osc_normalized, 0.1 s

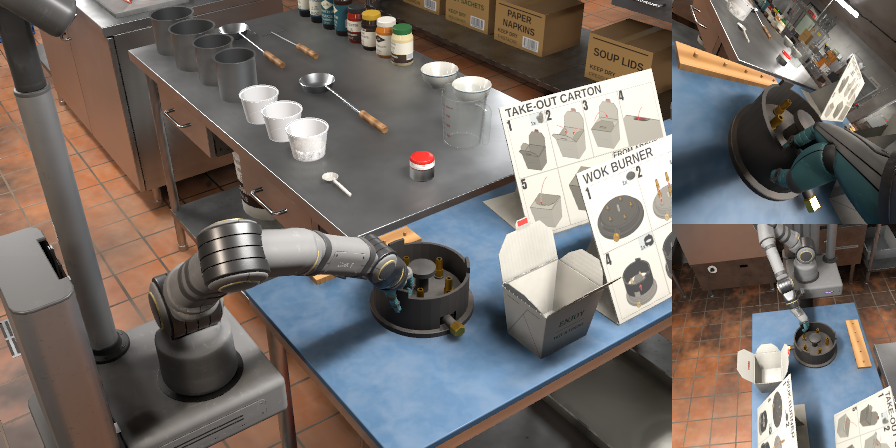R 441 -58 946, 3 2 -100, 89 45 3, 5, tips 11 32 104, 20 50 107, 5 50 106. Base. Camera -234 -1020 1906, 42 73 -55, 85 -53 -5

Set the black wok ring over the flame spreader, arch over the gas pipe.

[0.003, 0.003, 0.085, 0.000, 0.000, 0.000, 0.61, 0.006, -0.039, 0.000, 0.005, 0.036, -0.001, -0.001, 0.036, -0.001, 0.000, 0.000, 0.000]
